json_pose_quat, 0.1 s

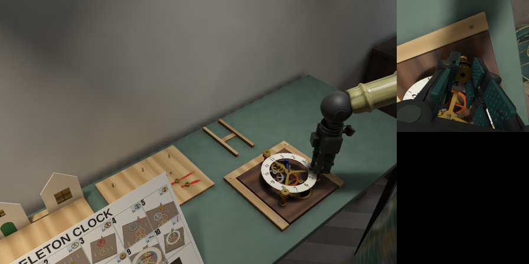R 550 -381 86, 0 0 -100, -84 55 0, 20. Base. Camera 79 381 918, 65 -41 -64, -56 -83 -3
{"arm": {"position": [0.550, -0.381, 0.086], "rotation": [0.000, -0.476, 0.880, -0.001], "gripper": 0.020}, "base": [0.000, 0.000, 0.000]}

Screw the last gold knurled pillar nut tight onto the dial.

{"arm": {"position": [0.551, -0.380, 0.086], "rotation": [0.003, -0.265, 0.964, 0.002], "gripper": 0.014}}
